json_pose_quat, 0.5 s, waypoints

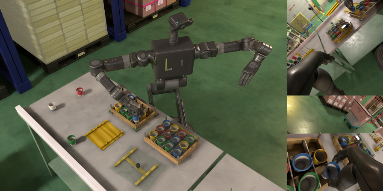R 348 -334 949, 0 1 -100, 29 96 0, 40, tips 15 19 124, 23 74 125, 7 74 125, -10 42 60, -21 40 55. L 351 399 1118, 0 1 -100, -50 87 0, 96, tips 15 12 123, 21 -106 124, 4 -106 125, -13 -107 122, -28 -104 102. Base. Camera 1637 -460 2265, -74 11 -66, 17 98 -4
{"right": {"position": [0.348, -0.334, 0.949], "rotation": [0.001, -0.145, -0.989, -0.003], "gripper": 0.040, "thumb": [0.015, 0.019, 0.124], "index": [0.023, 0.074, 0.125], "middle": [0.007, 0.074, 0.125], "ring": [-0.010, 0.042, 0.060], "little": [-0.021, 0.040, 0.055]}, "left": {"position": [0.351, 0.399, 1.118], "rotation": [0.002, -0.258, 0.966, 0.002], "gripper": 0.096, "thumb": [0.015, 0.012, 0.123], "index": [0.021, -0.106, 0.124], "middle": [0.004, -0.106, 0.125], "ring": [-0.013, -0.107, 0.122], "little": [-0.028, -0.104, 0.102]}, "base": [0.000, 0.000, 0.000]}

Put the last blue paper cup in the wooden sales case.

{"right": {"position": [0.348, -0.334, 0.914], "gripper": 0.043, "thumb": [0.015, 0.017, 0.124], "index": [0.023, 0.075, 0.125], "middle": [0.007, 0.076, 0.126], "ring": [-0.010, 0.042, 0.059]}, "left": {"rotation": [0.001, -0.258, 0.966, 0.003]}}
